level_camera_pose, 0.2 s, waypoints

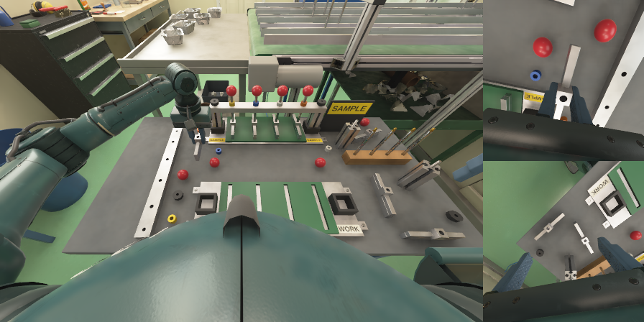R 461 247 136, 0 100 0, -88 -1 48, 110. L -149 395 408, 0 100 1, -100 0 -1, 22. Base. Head 0 52. Camera 477, 0 78 62, 100 0 0
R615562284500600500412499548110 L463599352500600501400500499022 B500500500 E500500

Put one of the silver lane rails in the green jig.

R615562284500600500412500548110 L470598339500600501400500498000 E500499
